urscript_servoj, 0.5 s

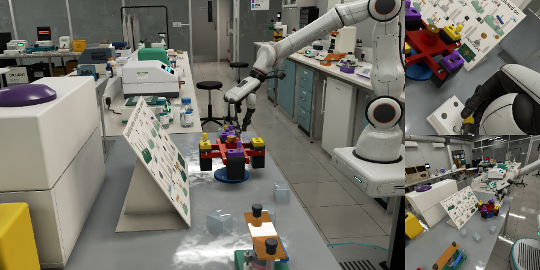R joints 27 0 121 30 44 -81, 552 -130 957, 0 1 -100, 97 25 0, 5, tips 21 52 176, 34 78 178, 9 78 178, -13 57 85, -30 57 78. Torso joints 449. Base. Camera 839 1198 1374, -10 -94 -31, -99 11 -2
servoj([0.4673, -0.0014, 2.1069, 0.5269, 0.7602, -1.4186])
rq_move(246)
set_thumb([0.021, 0.052, 0.176])
set_index([0.034, 0.078, 0.178])
set_middle([0.009, 0.078, 0.178])
set_ring([-0.013, 0.057, 0.085])
set_little([-0.030, 0.057, 0.078])
set_torso([0.449])
set_base([0.000, 0.000, 0.0000])

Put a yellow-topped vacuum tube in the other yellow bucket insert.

servoj([0.3578, -0.1315, 2.0146, 0.3110, 0.9692, -1.2619])
rq_move(255)
set_thumb([0.023, 0.063, 0.173])
set_index([0.032, 0.071, 0.176])
set_middle([0.008, 0.074, 0.176])
set_ring([-0.014, 0.058, 0.081])
set_little([-0.030, 0.058, 0.073])
